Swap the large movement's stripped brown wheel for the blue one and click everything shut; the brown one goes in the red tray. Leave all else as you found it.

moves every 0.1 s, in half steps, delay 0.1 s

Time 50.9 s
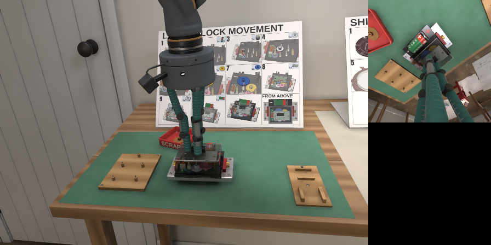C524 R498576384500600500598500483014e521456356

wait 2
R500508500
R500516500
R500522500
R500526500
hold
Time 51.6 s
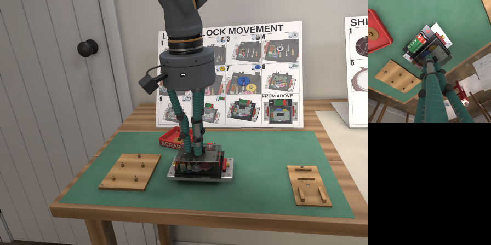C524 R498576384500600501598500482014e521456356

hold
R500516500
R500504500
R500500500
R501496502
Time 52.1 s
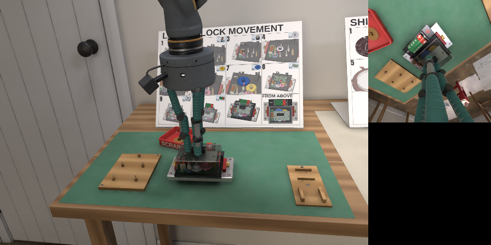C524 R498576384500600501598500482014e521456356

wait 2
R500496500500500500540
R500498500500500500540
R500498500500500500540
R500494500500500500540
R500478500501500502540
R503462498504500502540
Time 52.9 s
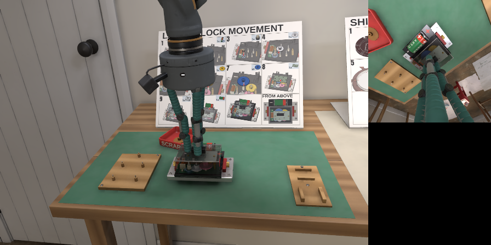C524 R498576384500600500598500482015e521456356

R510446489512500509540
R514436480521500516540
R520432472525500518540
R524436470522500517540
R520448474517500513540
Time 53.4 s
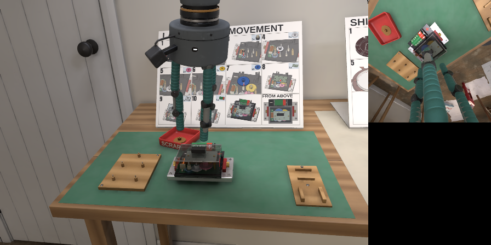C524 R501561381489598514598513483057e531442342

R513462483512500509540
R506482490508500505540
R501496497503500501540
R500502500499500498535
hold
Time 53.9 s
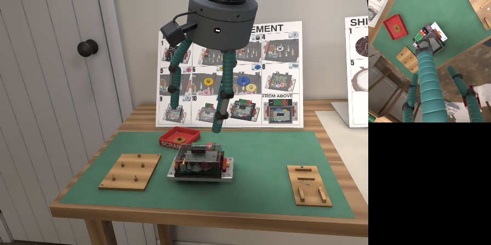C524 R504552377481595525596524485102e540435330

R500500500
hold
hold
hold
hold
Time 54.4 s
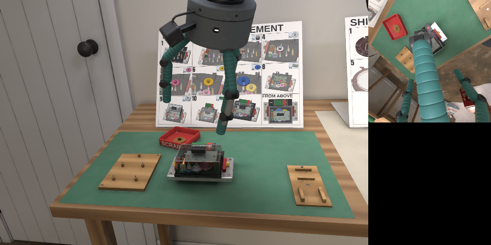C524 R504552377481595525596523485128e540435330

hold
hold
hold
hold
hold
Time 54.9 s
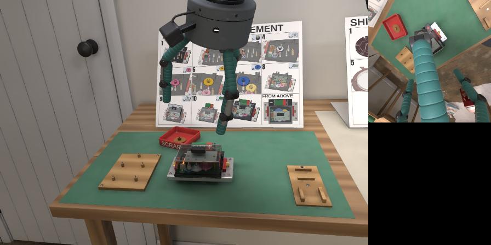C524 R504553377481595525596523485128e540435330

done
